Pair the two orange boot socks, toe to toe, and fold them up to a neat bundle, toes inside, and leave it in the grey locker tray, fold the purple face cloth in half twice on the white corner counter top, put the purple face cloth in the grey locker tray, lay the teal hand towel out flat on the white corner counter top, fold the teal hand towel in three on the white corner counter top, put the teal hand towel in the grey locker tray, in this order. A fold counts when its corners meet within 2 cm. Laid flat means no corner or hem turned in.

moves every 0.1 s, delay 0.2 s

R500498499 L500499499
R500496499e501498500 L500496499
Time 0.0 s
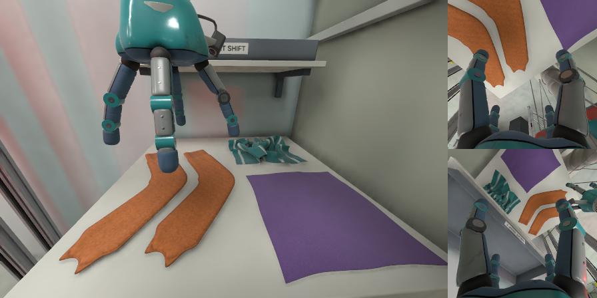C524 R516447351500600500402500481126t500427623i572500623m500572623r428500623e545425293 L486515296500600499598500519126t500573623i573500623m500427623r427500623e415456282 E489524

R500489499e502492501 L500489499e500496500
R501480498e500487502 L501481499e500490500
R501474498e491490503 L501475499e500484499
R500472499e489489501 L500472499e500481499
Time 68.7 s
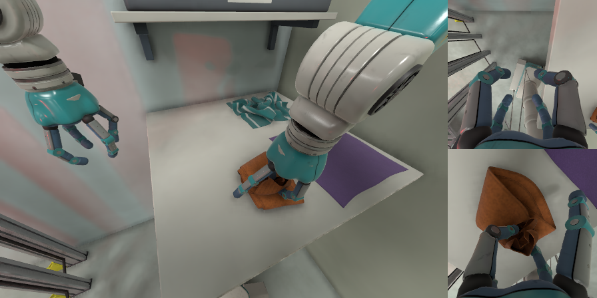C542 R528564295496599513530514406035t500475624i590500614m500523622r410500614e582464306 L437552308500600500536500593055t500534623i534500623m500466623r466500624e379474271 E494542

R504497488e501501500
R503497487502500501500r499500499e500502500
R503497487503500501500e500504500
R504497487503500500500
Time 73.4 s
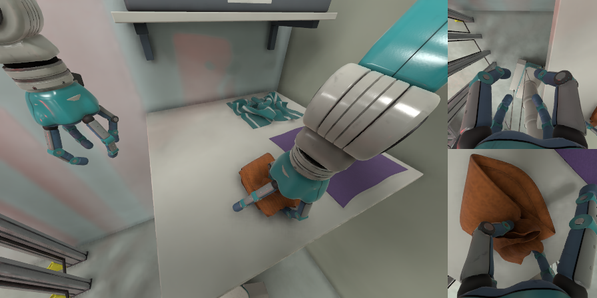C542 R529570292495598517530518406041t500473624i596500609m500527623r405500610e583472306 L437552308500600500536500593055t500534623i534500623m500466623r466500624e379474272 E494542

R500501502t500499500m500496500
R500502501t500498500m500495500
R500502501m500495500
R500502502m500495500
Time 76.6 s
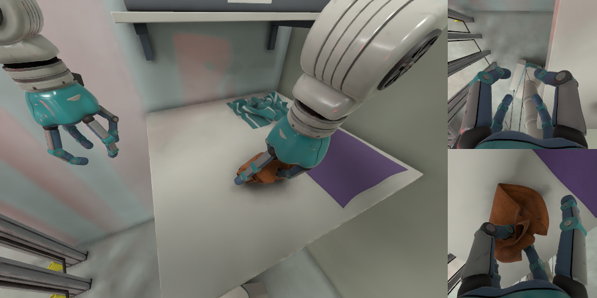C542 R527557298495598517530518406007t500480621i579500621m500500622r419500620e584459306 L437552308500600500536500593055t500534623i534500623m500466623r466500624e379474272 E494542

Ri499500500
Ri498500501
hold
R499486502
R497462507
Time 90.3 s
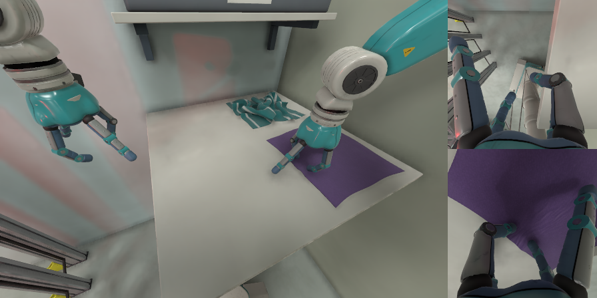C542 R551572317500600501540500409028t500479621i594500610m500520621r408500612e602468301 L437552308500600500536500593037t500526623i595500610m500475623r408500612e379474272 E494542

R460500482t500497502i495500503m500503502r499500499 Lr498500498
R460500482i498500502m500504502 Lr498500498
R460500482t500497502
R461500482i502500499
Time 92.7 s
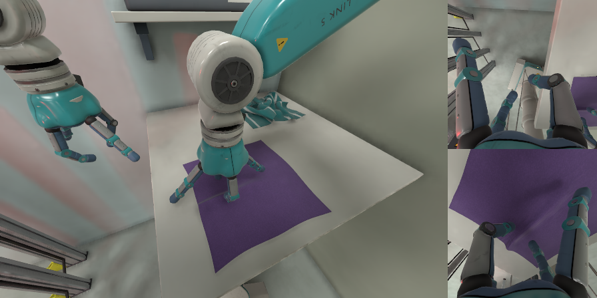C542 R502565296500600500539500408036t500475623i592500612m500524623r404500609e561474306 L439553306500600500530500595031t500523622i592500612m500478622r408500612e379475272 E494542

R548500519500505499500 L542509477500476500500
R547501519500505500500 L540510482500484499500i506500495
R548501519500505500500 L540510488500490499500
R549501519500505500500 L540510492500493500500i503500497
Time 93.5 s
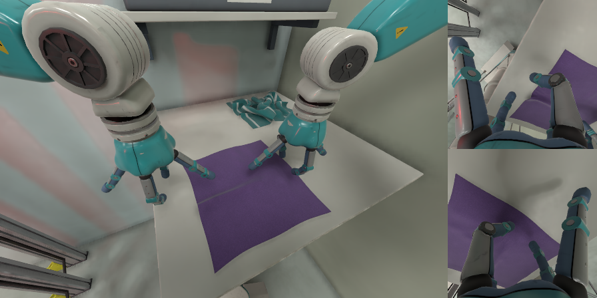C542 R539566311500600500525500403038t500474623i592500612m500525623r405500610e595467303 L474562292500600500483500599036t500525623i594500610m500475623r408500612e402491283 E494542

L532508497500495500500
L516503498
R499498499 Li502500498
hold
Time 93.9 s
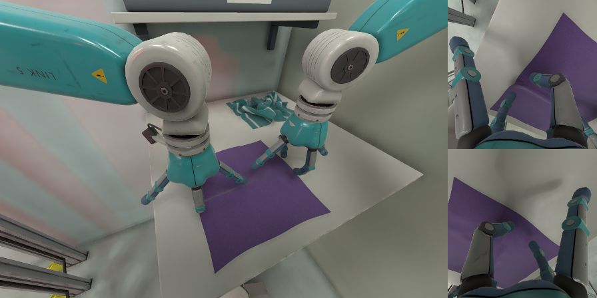C542 R540566311500600500525500403038t500474623i592500612m500525623r405500610e596467303 L489566291499600500475500597036t500525623i594500610m500475623r408500612e418497286 E494542

hold
R497506498500499500500t500502500i504500496m500497500r499500499 L503505497500498499500
R494513496500498500500t500505498i503500497m500492497r501500500 L504512495500497499500
R495514496500498500500t500502500i504500496m500497500r499500499 L503514495500498500500i502500498
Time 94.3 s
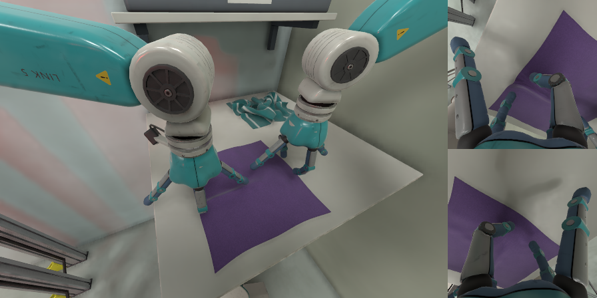C542 R540566311500600500525500403038t500474623i592500612m500525623r405500610e596467303 L489566291500600500475500597036t500525623i594500611m500475623r408500612e419497286 E494542

R497511497t500499501i505500496m500502501r497500497 L502512497
R499506498r497500497 L501506498
Rr497500497 L500501499i502500498
Rm500503501r498500498
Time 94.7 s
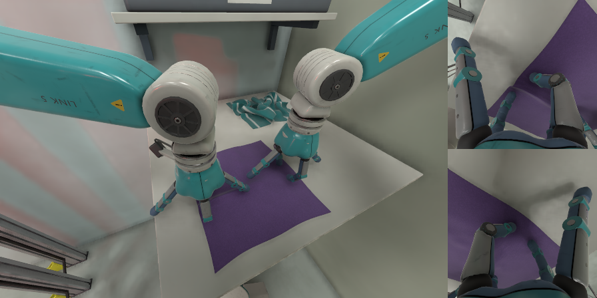C542 R538572310500600500527500404032t500477623i593500611m500522622r407500611e593472304 L491572289500600500472500596036t500525623i593500612m500476623r408500612e420501285 E494542

Rt500498500m500504501r498500498
Rt500503500m500498501r497500497 Lt500496500i504500496m500503501r496500496
Rt500504501m500497501 Lt500495500m500504500
L500501500
Rt500504500m500496500 Lt500495500m500504500
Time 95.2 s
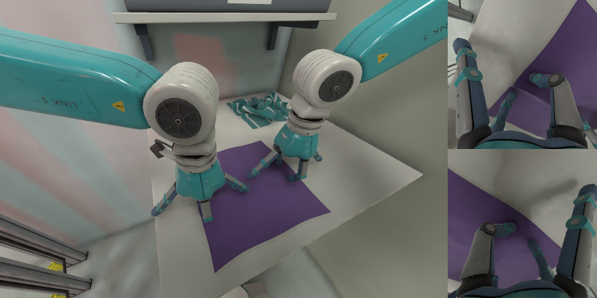C542 R538572310500600500527500404031t500478623i596500609m500521622r408500612e593472304 L491572289500600500472500596032t500523623i592500612m500477623r408500612e421501285 E494542

Rt500505500m500496500 Lt500496500
R501501499t500505500m500496500 Lt500496501m500503501
Rt500504500m500496500 Lt500496501m500503501
Rt500504500m500496500 Lt500496501m500503501
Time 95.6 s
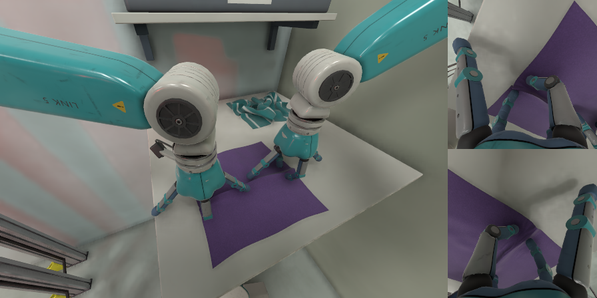C542 R537572310500600500527500404020t500484623i596500609m500517623r408500612e593472304 L491572289500600500472500596022t500517623i592500612m500482622r408500612e421501285 E494542

Rt500504501m500496501 Lt500495500m500504500
Rt500504501m500497501 Lt500495500m500504500
Rt500504501m500496501 Lt500495500m500504500
Rt500505500m500496500 Lt500495500m500504500
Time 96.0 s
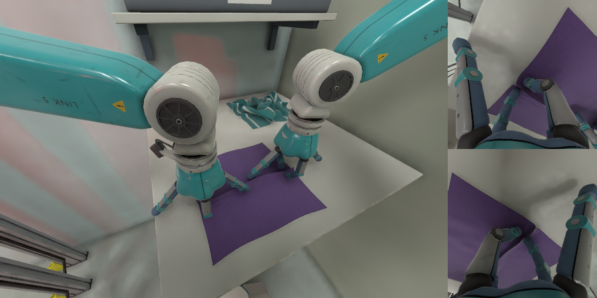C542 R537572310500600500527501404009t500490623i596500609m500512623r408500612e593472304 L491572289500600500472500596012t500511623i592500612m500486623r408500612e421501285 E494542

Rt500505500m500495500 Lt500495500m500504500
Rt500505500m500495500 Lt500495500m500504500
Rt500505497m500493496 Lt500495500m500504500
Rt500517489i498500502m500477485r498500498 Lt500500499m500505500
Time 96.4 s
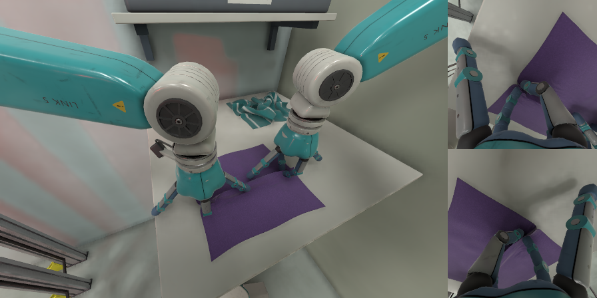C542 R537571310500600500527501404002t500494624i596500609m500509624r408500612e593472304 L491572290500600500472500596001t500505623i592500612m500490623r408500612e421501285 E494542

Rt500526480i495500504m500466471r501500501 Lt500494497m500507497
Rt500528477i493500506m500463466r503500503 Lt500483489i502500499m500522485r498500498
Rm500463467r504500503 Lt500474481i499500501m500532473r501500501
Rt500527478i495500504r504500503 L499502499t500472477i496500503m500535467r503500502
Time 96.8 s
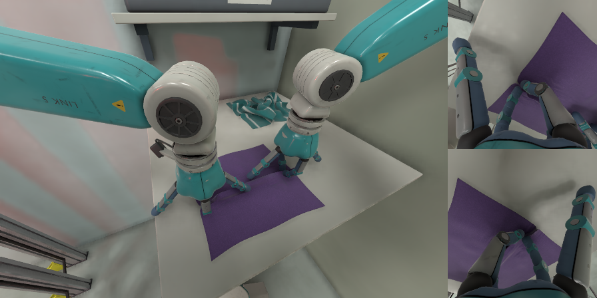C542 R537572310500600500527500404000t500495623i593500612m500508623r409500613e593472304 L491572289500600500472500596000t500505624i592500612m500492623r408500612e421501285 E494542

Ri495500503r504500503 Li494500504r504500503
Ri496500503 Li494500504m500535468r504500503
Li494500504r506500504
Ri496500502 Li494500504r504500503
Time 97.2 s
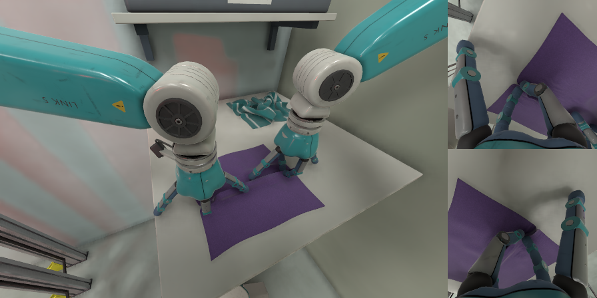C542 R537572310500600500527500404000t500495623i586500617m500508623r414500617e593472304 L491572289500600500472500596000t500504623i588500615m500492623r412500615e421501285 E494542

Ri499500501 Li494500503
Ri499500500 Li495500503r501500501
Ri498500501 Li496500502r500500499
Ri498500501 Li496500502
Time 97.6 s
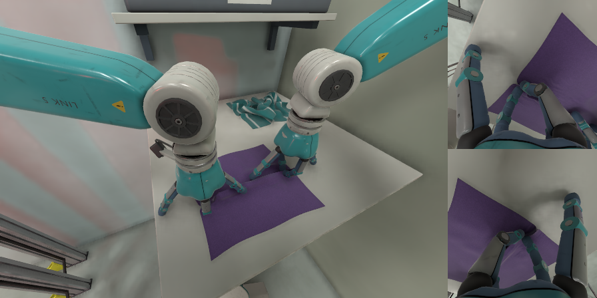C542 R537572310500600500527500404000t500495623i584500618m500508623r415500618e593472304 L491572289500600500472500596000t500504623i581500619m500492623r415500618e421501285 E494542

Ri496500502 Li497500501r500500499
Lr505500503
Li498500501r506500503
Ri497500501 Lr506500503
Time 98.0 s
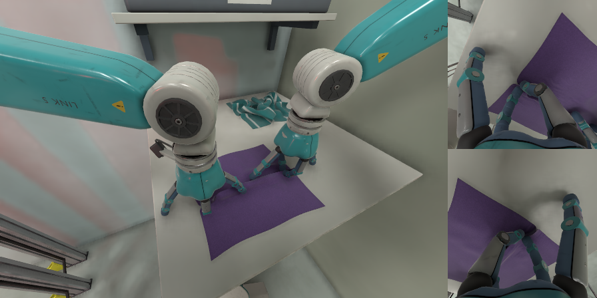C542 R537572310500600500527500404000t500495623i581500620m500508623r415500618e593472304 L491572289500600500472500596000t500504623i577500621m500492623r417500618e421501285 E494542

Ri497500501 Lr504500502
Ri497500501 Lr503500501
Ri498500501
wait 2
R500491499e498492501 L500492499
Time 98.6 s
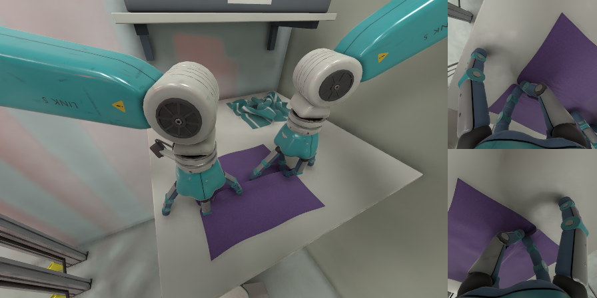C542 R537572310500600500527500404000t500495623i576500622m500508623r415500618e593472304 L491572289500600500472500596000t500504623i575500622m500492623r425500622e421501285 E494542

R500481499 L500481499
R499475500 L501474500
R499476499 L501476499
R499484499 L501484499
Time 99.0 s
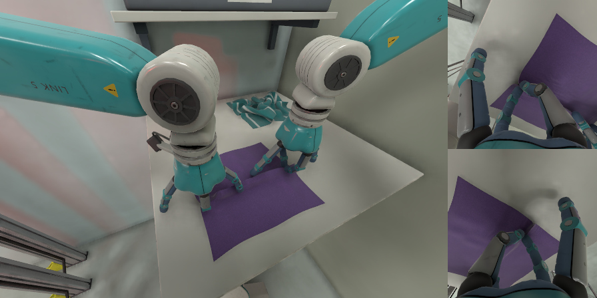C543 R537566310500600500527500404000t500495623i575500622m500508623r415500618e594468304 L491567289500600500472500596000t500504623i575500622m500492623r425500622e420499285 E494542

hold
hold
R501499499
hold
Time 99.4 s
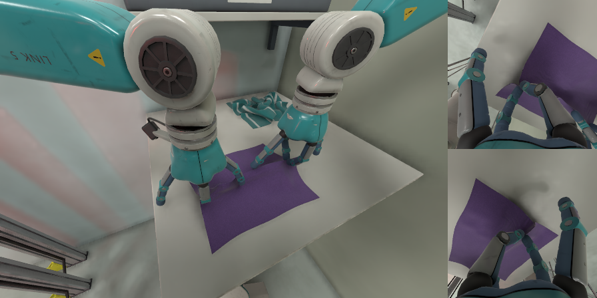C542 R537561310500600500527500404000t500495623i575500622m500508623r415500618e595464303 L491562289500600500472500596000t500504623i575500622m500492623r425500622e420496287 E494542

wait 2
R500479500 L500480500
R500460500 L501460499
R498453501500498500500 L503453496501498500500
R497457503500494500500e503472495 L506458492500494500500e505478507
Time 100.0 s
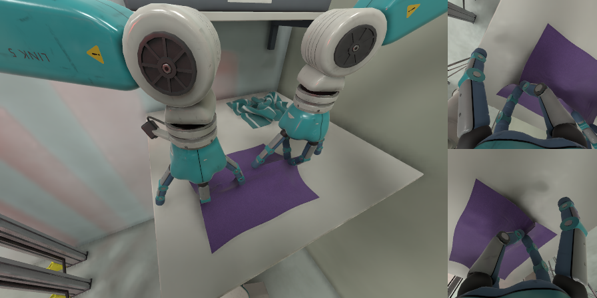C543 R537559310500600500527500404000t500495623i575500622m500508623r415500618e596462303 L491559289500600500472500596000t500504623i575500622m500492623r425500622e420494287 E494542

R494467509500483500500 L514467486500483500500
R492477514500473500500 L520477479500473500500
R491485516499469499500 L522485477500469500500
R489489517500470500500 L519489480500471500500
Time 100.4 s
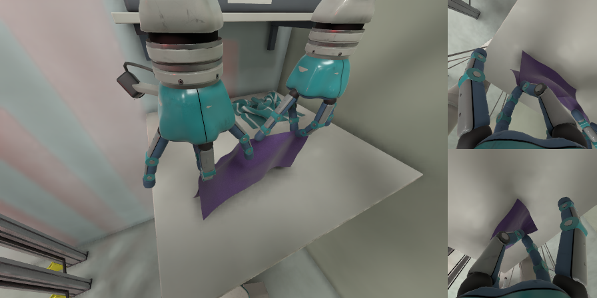C542 R536542312500600501539501408000t500495623i575500622m500508623r415500618e598451301 L494542286500600500461500592000t500504623i575500622m500492623r425500622e422486290 E494542

R484503516501481501500 L504503492500481501500
R480516516 L489516506501493501500
R478523516501499501500 L480524514501499501500
R478524516502500502500 L477525516501500502500
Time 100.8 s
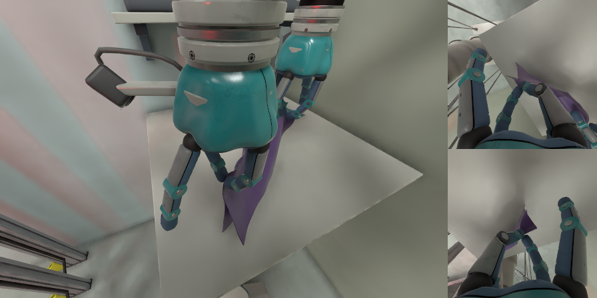C542 R531538320499600501571501429000t500495623i575500622m500507623r415500618e593451302 L500539279499600501429499571000t500504623i575500622m500492623r425500622e430488290 E494542

R479525515502500502500 L478525515502500502500
R479525515502500502500 L479524515502500502500
R479525515502500502500 L478524515501500502500
R479524515502500502500 L478524515501500502500
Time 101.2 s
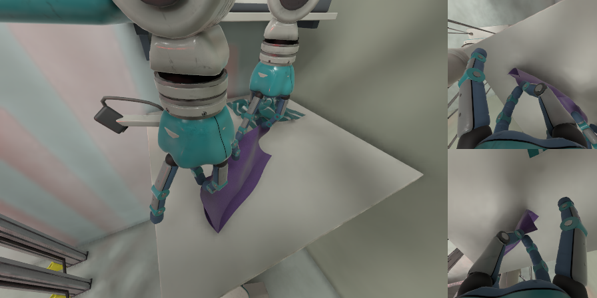C542 R521549327497600502571503430000t500495624i575500622m500507623r415500618e583461306 L491550286496600502429496570000t500504623i575500622m500492623r425500622e421491288 E494542

R479524515502500502500 L478525515502500502500
R479524514502500502500 L478524515502500502500
R479525514502500502500 L478525515502500502500
R480522514502500502500 L480523515
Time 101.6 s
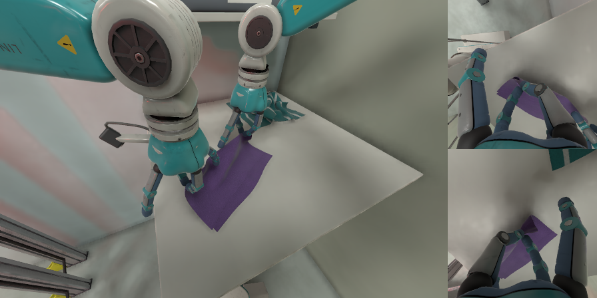C542 R512560334495600504571507430000t500495624i575500622m500507623r415500618e573471307 L482561293494600504429492570000t500504623i575500622m500492623r425500622e414495286 E494542

R488513508 L488513508501500501500
R496504502 L495503502
L500499499
hold
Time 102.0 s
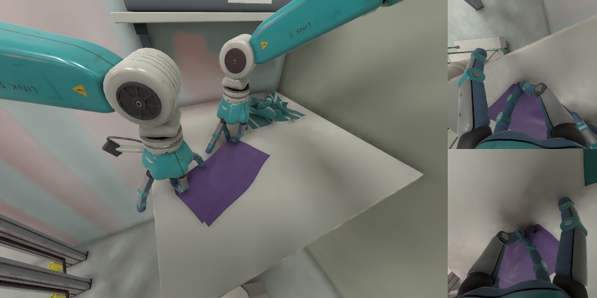C543 R504570339492600506571510430000t500495624i575500622m500507623r415500618e564481306 L474570298491599506429490569000t500504623i575500622m500492623r425500622e410498283 E494542

hold
hold
hold
hold
hold
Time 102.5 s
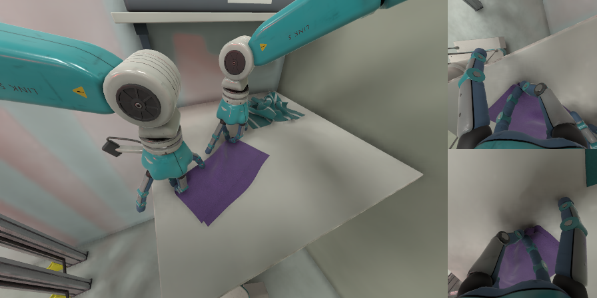C542 R504570340492599507571510430000t500495624i575500622m500507623r415500618e564481306 L474570299491599506429489569000t500504623i575500622m500492623r425500622e410498284 E494542

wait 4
R499497500t500525480i501500499m500467471 L499498500t500475480i501500499m500532472r498500500
R497496501t500512490i509500495m500481486r496500497 L498497501t500489490i509500495m500518486r491500496
R497496502t500493498i512500493m500503498r491500493 L497496501t500508498i512500494m500497498r488500493
R497496501t500485500i516500490m500514501r491500493 L498495501t500516500i516500491m500487501r484500489
R498491501t500484501i514500491m500517502 L498491501t500517501i514500490m500485502r486500490
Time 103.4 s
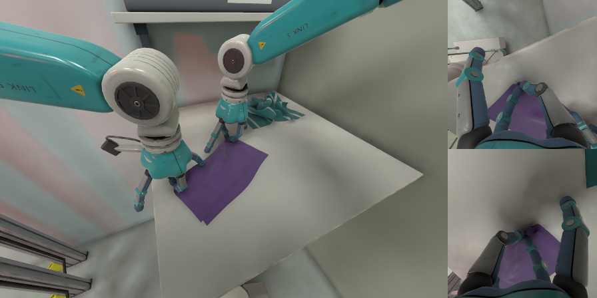C542 R503569340492599506571510430000t500494623i580500620m500507622r414500617e563481306 L473570299491599506429489569000t500505623i580500620m500492622r420500620e410497284 E494542

R499487500500502500500t500489501i510500493m500513502r494500495 L499487500500502500500t500512501m500488502
R504486496499509500500t500497500m500505500 L504487497499510500500t500504500m500495500
R509489490499518500500m500501500 L511489494499519500500m500499500
R515494486498526500500e512487503 L517494490498528500500t500499500
